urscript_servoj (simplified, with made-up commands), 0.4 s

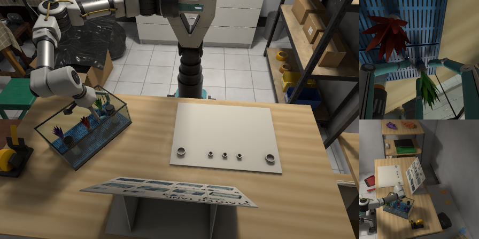R joints 109 58 -108 83 -74 101 -3, 503 -340 40, -36 2 -93, -83 -46 31, 44, tips 0 -28 199, 26 15 199, -24 14 199. Torso joints 236. Base. Camera 1092 98 795, -61 -10 -79, -14 99 -2
servoj([1.8973, 1.0089, -1.8845, 1.4428, -1.2982, 1.7542, -0.0573])
rq_move(191)
set_thumb([0.000, -0.028, 0.199])
set_index([0.026, 0.015, 0.199])
set_middle([-0.024, 0.014, 0.199])
set_torso([0.236])
set_base([0.000, 0.000, 0.0000])

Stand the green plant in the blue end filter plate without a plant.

servoj([1.8990, 1.0025, -1.8823, 1.4321, -1.2966, 1.7591, -0.0608])
rq_move(190)
set_index([0.024, 0.014, 0.199])
set_middle([-0.026, 0.015, 0.199])
